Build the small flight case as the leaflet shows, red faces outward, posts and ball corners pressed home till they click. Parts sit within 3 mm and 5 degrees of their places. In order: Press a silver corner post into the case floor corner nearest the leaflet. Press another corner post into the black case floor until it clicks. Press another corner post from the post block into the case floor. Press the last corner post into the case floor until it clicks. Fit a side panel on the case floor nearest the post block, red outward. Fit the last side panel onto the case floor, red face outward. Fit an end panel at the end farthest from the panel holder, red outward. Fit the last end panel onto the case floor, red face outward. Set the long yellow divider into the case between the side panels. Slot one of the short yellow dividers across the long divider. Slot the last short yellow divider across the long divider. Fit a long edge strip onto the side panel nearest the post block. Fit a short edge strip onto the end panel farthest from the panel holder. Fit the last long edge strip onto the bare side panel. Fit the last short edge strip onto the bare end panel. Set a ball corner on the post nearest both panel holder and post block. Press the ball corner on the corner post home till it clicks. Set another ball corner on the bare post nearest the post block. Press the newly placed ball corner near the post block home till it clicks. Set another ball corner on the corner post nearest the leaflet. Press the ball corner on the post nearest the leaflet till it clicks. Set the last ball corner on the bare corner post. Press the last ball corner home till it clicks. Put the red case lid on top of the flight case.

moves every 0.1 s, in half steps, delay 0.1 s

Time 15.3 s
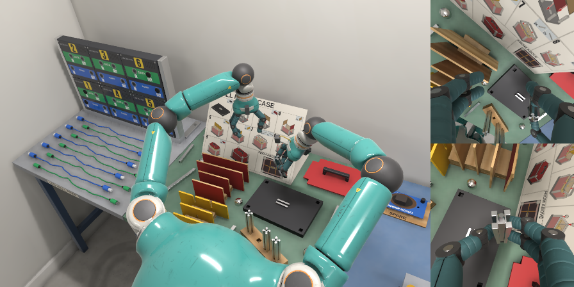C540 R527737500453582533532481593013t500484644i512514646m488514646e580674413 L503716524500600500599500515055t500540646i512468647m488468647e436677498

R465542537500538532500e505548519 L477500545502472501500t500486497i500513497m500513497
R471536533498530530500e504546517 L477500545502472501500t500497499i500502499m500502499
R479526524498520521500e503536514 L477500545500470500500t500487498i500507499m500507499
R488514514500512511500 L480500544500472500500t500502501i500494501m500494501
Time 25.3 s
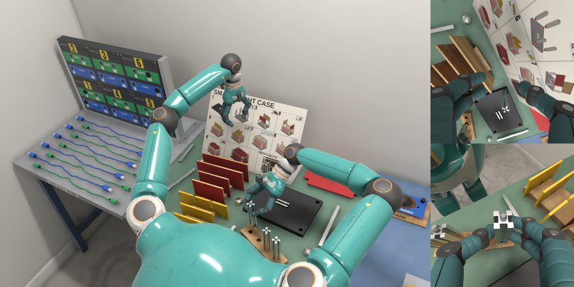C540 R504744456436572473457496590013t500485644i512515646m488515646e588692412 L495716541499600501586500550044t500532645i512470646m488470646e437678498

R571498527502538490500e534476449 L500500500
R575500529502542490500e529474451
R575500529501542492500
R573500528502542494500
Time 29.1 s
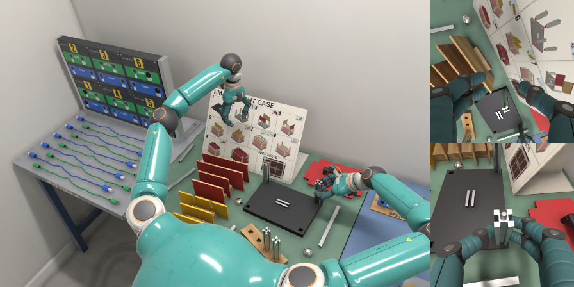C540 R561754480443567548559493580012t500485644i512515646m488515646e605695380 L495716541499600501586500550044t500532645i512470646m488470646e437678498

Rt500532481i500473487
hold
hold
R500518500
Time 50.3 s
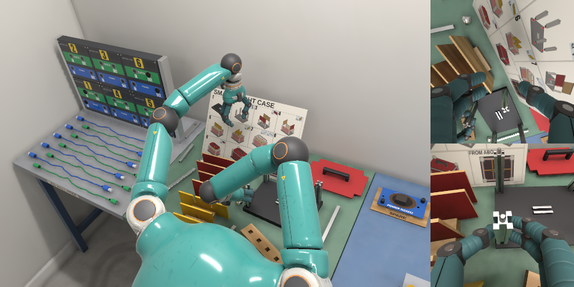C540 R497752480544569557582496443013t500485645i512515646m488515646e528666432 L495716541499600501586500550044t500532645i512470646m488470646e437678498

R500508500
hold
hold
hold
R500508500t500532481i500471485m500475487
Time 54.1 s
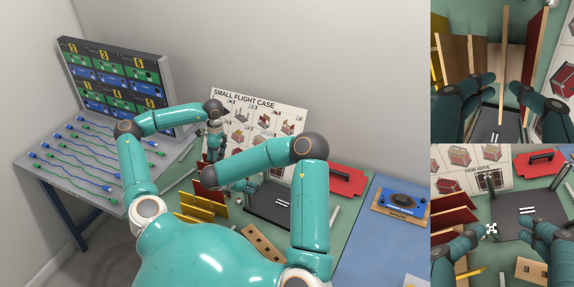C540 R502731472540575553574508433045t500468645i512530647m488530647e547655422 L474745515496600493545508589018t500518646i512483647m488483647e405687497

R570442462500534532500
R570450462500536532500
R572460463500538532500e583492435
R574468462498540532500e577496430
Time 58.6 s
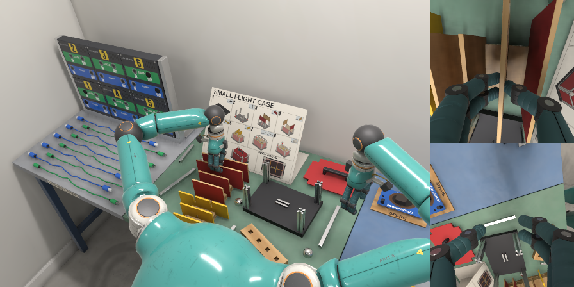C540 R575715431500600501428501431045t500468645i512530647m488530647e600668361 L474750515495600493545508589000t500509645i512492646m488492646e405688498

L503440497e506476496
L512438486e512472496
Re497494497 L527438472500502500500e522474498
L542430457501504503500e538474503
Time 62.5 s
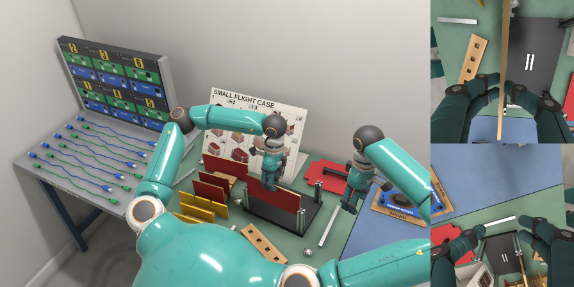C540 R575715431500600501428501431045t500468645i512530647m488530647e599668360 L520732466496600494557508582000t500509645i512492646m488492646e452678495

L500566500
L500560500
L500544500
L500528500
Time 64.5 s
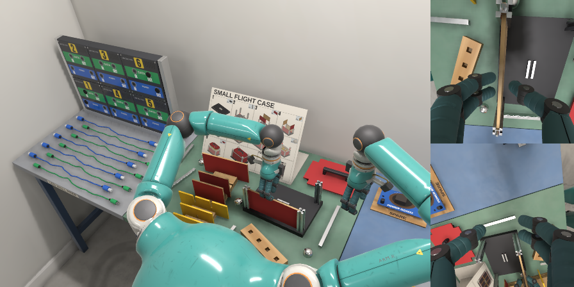C540 R575715431500600501428501431045t500468645i512530647m488530647e599668360 L517740471496600494556507582017t500518645i512483647m488483647e447681497

L446482577500496500500e431490510
L441484586499494502500
L437490589499494502500
L436496591500494500500
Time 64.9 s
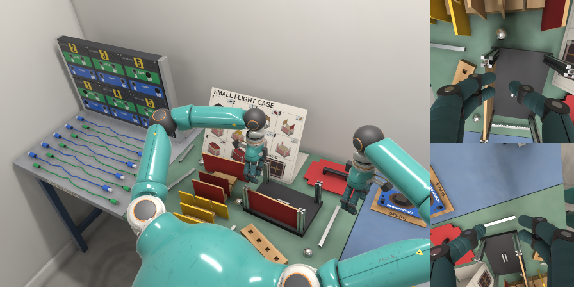C540 R575715431500600501428501431045t500468645i512530647m488530647e599668360 L504736490496600493553508585017t500518645i512483647m488483647e432681499

L438502591500494500500
L436510592501494503500
L436520592501494503500
L440526588500494500500
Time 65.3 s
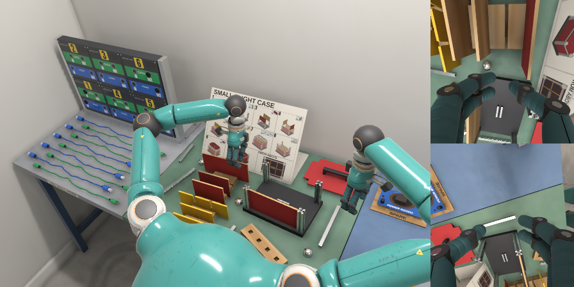C540 R575715431500600501428501431045t500468645i512530647m488530647e599668360 L490738510496600493549509587017t500518645i512483647m488483647e419684500

L446530577500494500500e468508498
L458528560502496501500e479504498
L472520542502498501500e487506499
L483514525e495512502
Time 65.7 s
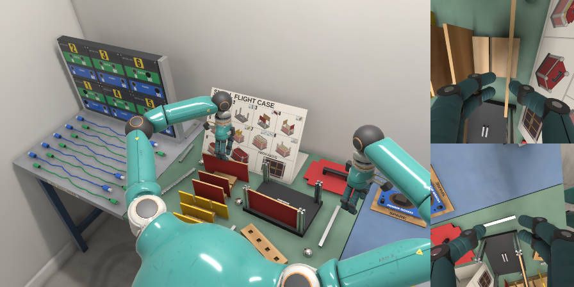C540 R575715431500600501427501431045t500468645i512530647m488530647e599668360 L480744524495600492546509588017t500518645i512483647m488483647e414686500

L493506512e497506501
hold
hold
hold
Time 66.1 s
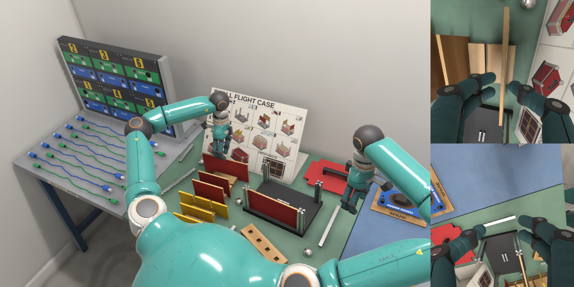C540 R575715431500600501427501431045t500468645i512530647m488530647e599668360 L479745526495600493546509589017t500518645i512483647m488483647e413687500

L501506498
L501516498
L501526498
L502532501
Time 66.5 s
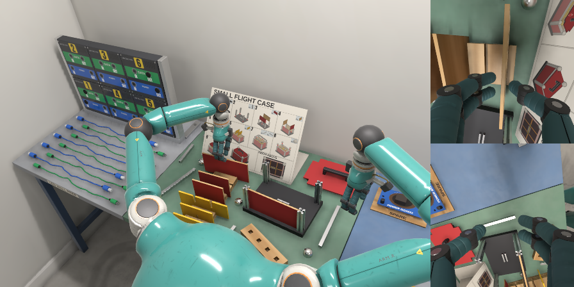C540 R575715431500600501428501431045t500468645i512530647m488530647e599668360 L479748526495600493546509589017t500518645i512483647m488483647e413688500

L500530500
L500520500
L500510500
hold
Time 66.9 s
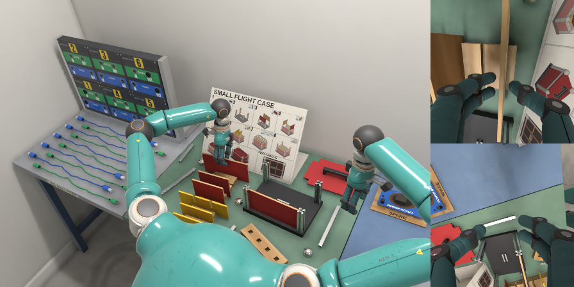C540 R575715431500600501428501431045t500468645i512530647m488530647e599668360 L479753526495600493546509588017t500518645i512483647m488483647e413690500

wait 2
Lt500496500i500505500m500505500
hold
Li500505500m500505500
Lt500496501i500505500m500505500
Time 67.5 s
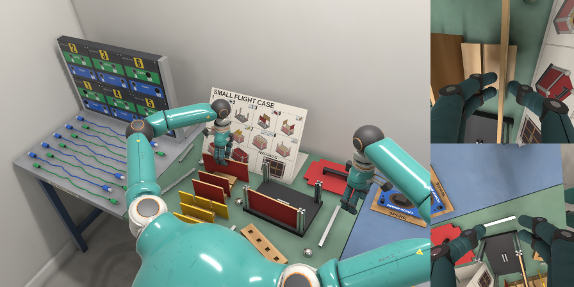C540 R575715431500600501428501431045t500468645i512530647m488530647e599668360 L479753526495600493546509588011t500515645i512487647m488487647e413690500

Lt500496501i500505500m500505500
Lt500496500i500505500m500505500
Lt500494500i500505500m500505500
Lt500494497i500504498m500504498
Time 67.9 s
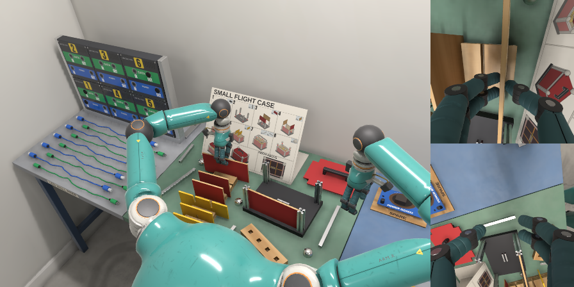C540 R575715431500600501428501431045t500468645i512530647m488530647e599668360 L479753526495600493546508588003t500511647i512491648m488491647e413690500

Lt500485493i500511495m500511495
Lt500477486i500518490m500518490
L500492500t500475484i500520489m500520489
L500480500t500475485i500520489
L500462500i500520490m500520490
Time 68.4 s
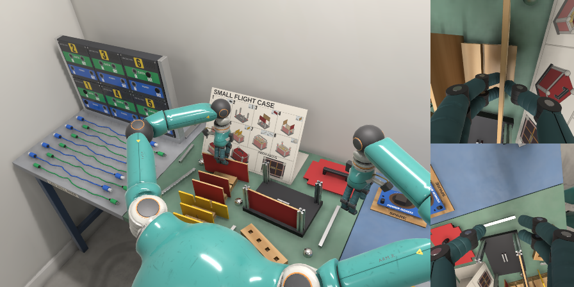C540 R575715431500600501428501431045t500468645i512530647m488530647e599668360 L479752526495600493546509588000t500509645i512492646m488492646e413689500

L503446499
L508442497500508500500t500476486
L514452493501522498500
L522454488500536496500
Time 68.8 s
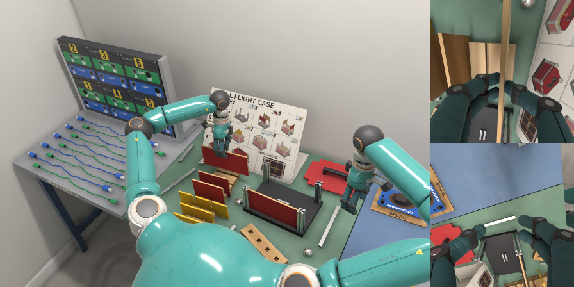C540 R575715431500600501428501431045t500468645i512530647m488530647e599668360 L480741525495600493550508586000t500509645i512492646m488492646e415686500

L531452483500550496500
L538450481500560494500
L541448480500562494500e529478497
L541450480500562494500
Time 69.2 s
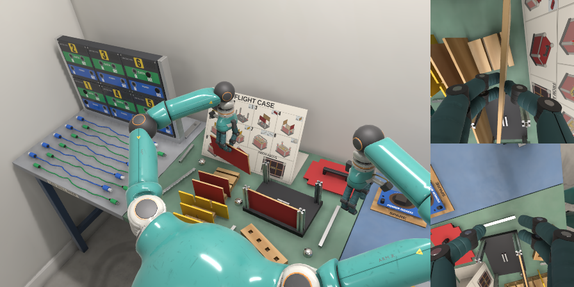C540 R575715431500600501428501431045t500468645i512530647m488530647e599668360 L488730522497600495580506560000t500509645i512492646m488492646e420682499

L541454480500564494500
L542460478500566494500
L542466476502568494500
L542476478502568494500
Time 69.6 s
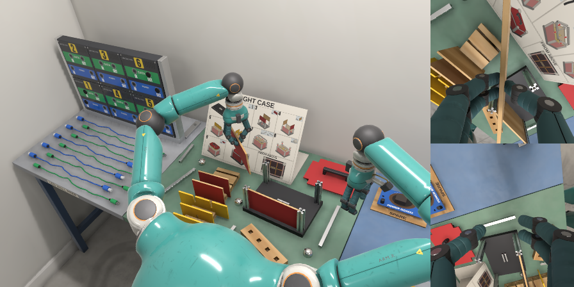C540 R575715431500600501428501431045t500468645i512530647m488530647e599668360 L497721517499600496599501515000t500509645i512492646m488492646e428679499

L543484479502568494500
L544490477502570494500
L544496477504570495500e532496496
L544500477504570495500
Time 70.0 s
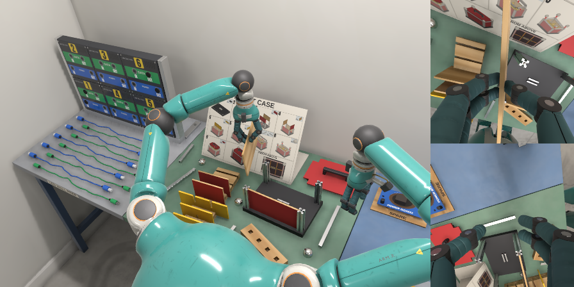C540 R575715431500600501428501431045t500468645i512530647m488530647e599668360 L507718512501600498593498462000t500509645i512492646m488492646e436679499

L544500477504570495500
L543500479504570495500
L543500479506570496500
L544502477506570496500
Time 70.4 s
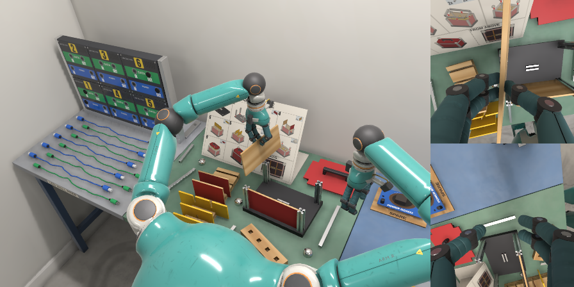C540 R575715431500600501428501431045t500468645i512530647m488530647e599668360 L516718507504600500560497420000t500509645i512492646m488492646e444680498

L544502477506570496500
L544504477506570496500
L542506476507570499500
L544506477507570499500
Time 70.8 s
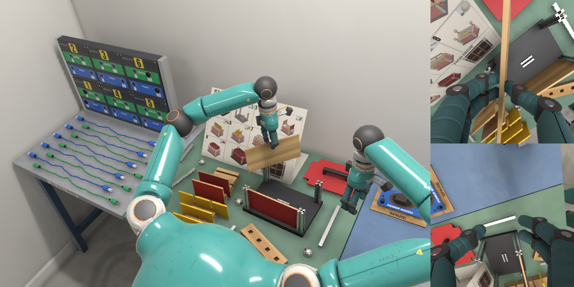C540 R575715431500600501428501431045t500468645i512530647m488530647e599668360 L526718502507600501511501401000t500509645i512492646m488492646e452681496

L543504479508570497500
L541504480510566498500
L536504482507558499500
L528502486506546500500e524496488
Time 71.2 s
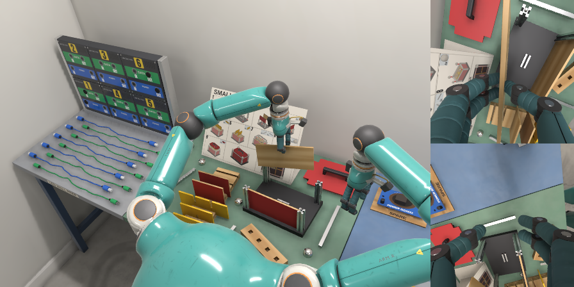C540 R575715431500600501428501431045t500468645i512530647m488530647e599668360 L536720497509600504461507408000t500509645i512492646m488492646e459683493

L519502491504530500500e512494492
L509502495503516499500
L503500497500506500500
hold
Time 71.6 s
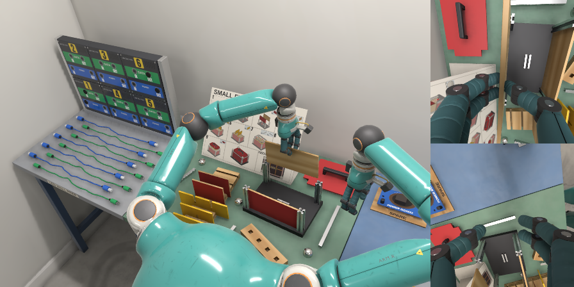C540 R575715431500600501428501431045t500468645i512530647m488530647e599668360 L539720495510599505443509418000t500509645i512492646m488492646e461682492

hold
hold
L497508501
L497514503501498498500
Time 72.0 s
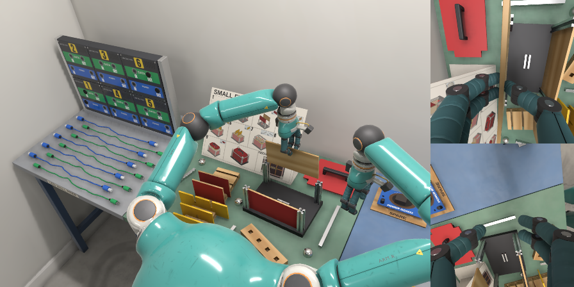C540 R575715431500600501428501431045t500468645i512530647m488530647e599668360 L539720495510599504443509418000t500509645i512492646m488492646e461682492

L499518502
L499516502
L500514500501500503500
L501510498503500503500
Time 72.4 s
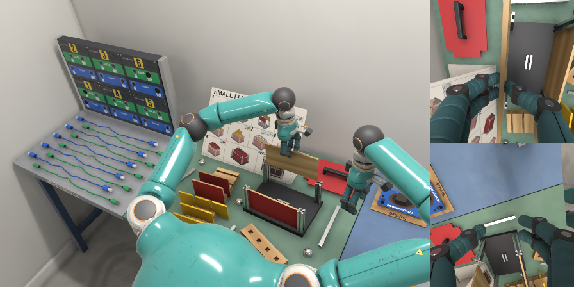C540 R575715431500600501428501431045t500468645i512530647m488530647e599668360 L539724496510599505444510418000t500509645i512492646m488492646e461684493

L503510497504500506500t500477487i500521489m500521489
L503510497504500506500
L503514497
L503518499
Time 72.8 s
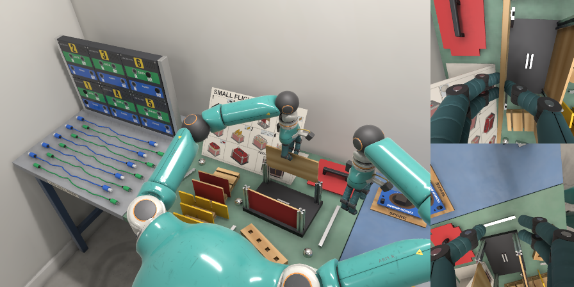C540 R575715431500600501427501431045t500468645i512530647m488530647e599668360 L540726495506600507443510418000t500509645i512492646m488492646e463684492

hold
hold
L501500498
hold
L500502500
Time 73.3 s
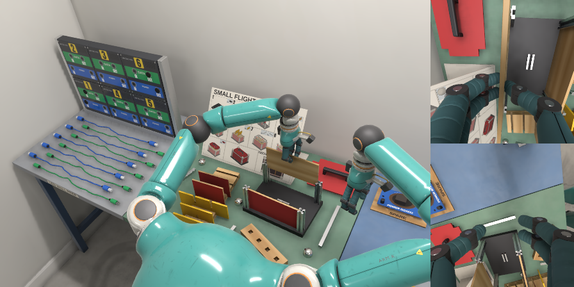C540 R575715431500600501428501431045t500468645i512530647m488530647e599668360 L540729495506600507443510418000t500509645i512492646m488492646e463685493

L500508500
L500518500
L500534500
L500546500
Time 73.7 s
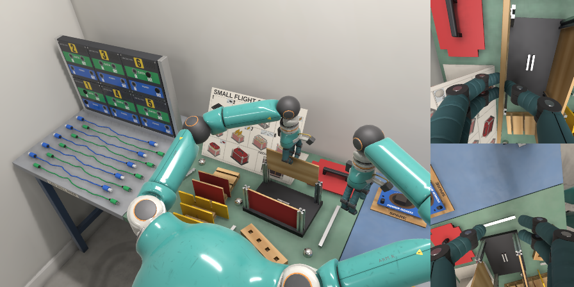C540 R575715431500600501428501431045t500468645i512530647m488530647e599668360 L540731495507600507443510418000t500509645i512492646m488492646e462688493

L500556500
L500562500
L500556500
L500544500
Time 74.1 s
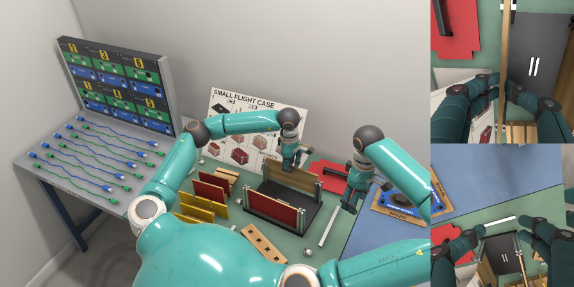C540 R575715431500600501428501431045t500468645i512530647m488530647e599668360 L540744495506600507443510418000t500509645i512492646m488492646e462694495

L500530500
L500518500
L500508500
hold
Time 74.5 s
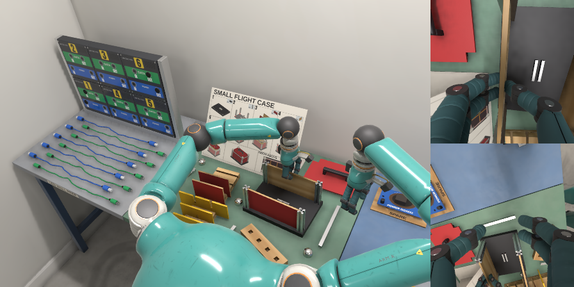C540 R575715431500600501428501431045t500468645i512530647m488530647e599668360 L540750495506600507443510418000t500509645i512492646m488492646e461696495

hold
L500502500t500488494i500511495m500511495
L500504500t500501500i500501500m500501500
L500502500t500501500i500499500m500499500
Lt500502500i500497500m500497500
L500500500t500503500i500496500m500496500
L500498500t500506500i500492500m500493500
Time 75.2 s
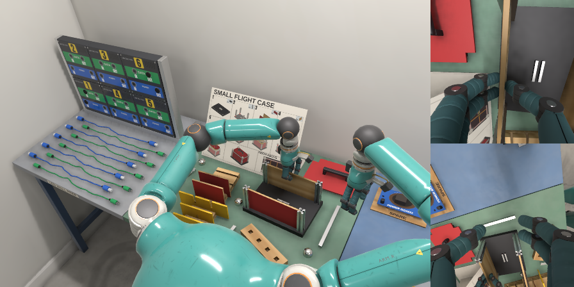C540 R575715431500600501428501431045t500468645i512530647m488530647e600668360 L540750495506600507443510418006t500512645i512489647m488489647e461697495

L500488500t500506500
L498476499t500504500i500495500
L488464502i500498500
L474458504500498500500m500499500
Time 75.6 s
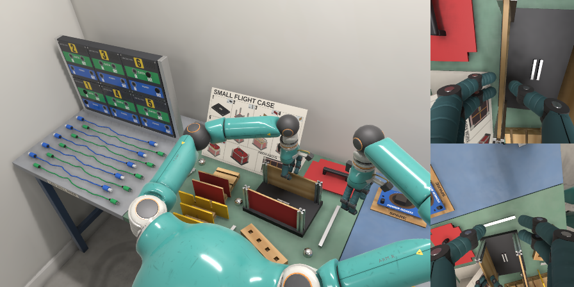C540 R575715431500600501428501431045t500468645i512530647m488530647e599668360 L539745495507600507443510418017t500518645i512483647m488484647e461694495

L449466507500496500500
L429480509500496500500
L417490511499496502500
L411496511499496502500
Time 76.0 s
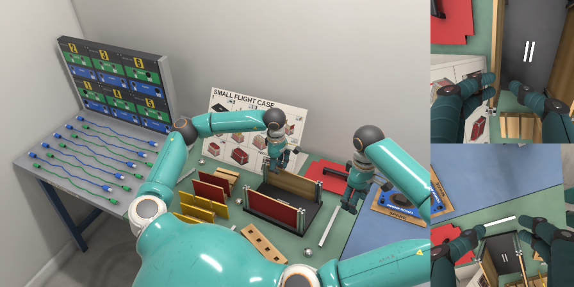C540 R575715431500600501428501431045t500468645i512530647m488530647e599668360 L525740497506599508446510417018t500518645i512483647m488483647e447692500

L398500512499494502500
L388500514499494502500
L383500516499494502500e383488499
L384502514499494502500
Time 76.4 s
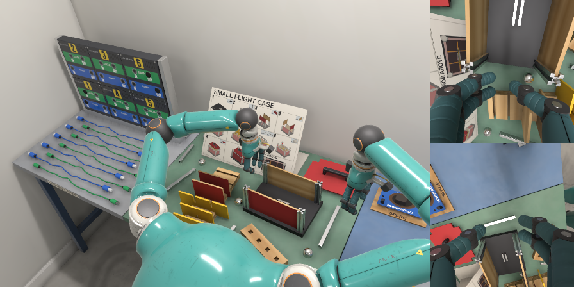C540 R575715431500600501428501431045t500468645i512530647m488530647e599668360 L501740500506600508449510414018t500518645i512483647m488483647e423690502

L386504513499494502500
L391508513499494502500
L404514512499494502500
L420520510499496502500
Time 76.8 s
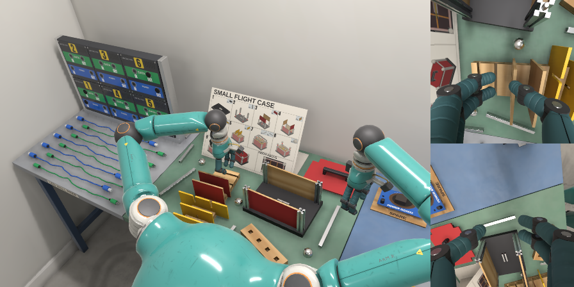C540 R575715431500600501428501431045t500468645i512530647m488530647e599668360 L477742503505600508453510412018t500518645i512483647m488483647e399690496

L445518507500496500500
L470512505
L486508503
hold
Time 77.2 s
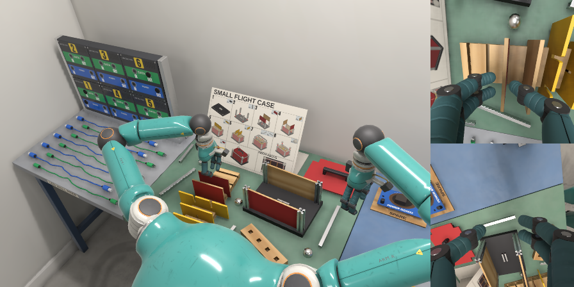C540 R575715431500600501427501431045t500468645i512530647m488530647e599668360 L468745504505600509455510411018t500518645i512483647m488483647e391689493

L500500500
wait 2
L500508500499500502500
L500516500
L502526501
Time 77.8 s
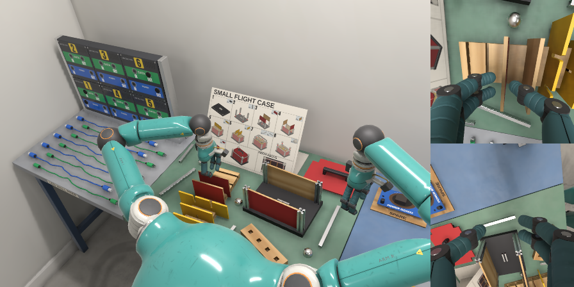C540 R575715431500600501428501431045t500468645i512530647m488530647e599668360 L468746504504600508455509411018t500518645i512483647m488483647e391690493

L502532501
L500530500
L501520498
L501510498
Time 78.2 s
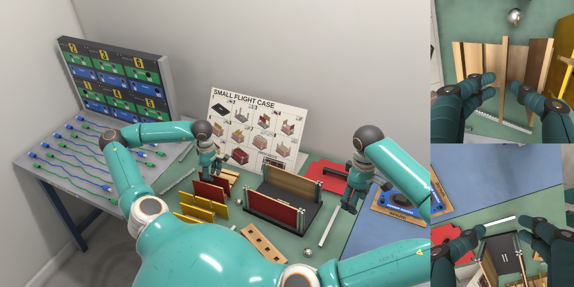C540 R575715431500600501428501431045t500468645i512530647m488530647e599668360 L468752504504600508455509411018t500518645i512483647m488483647e391692493

hold
hold
hold
Lt500495500i500505500m500505500
hold
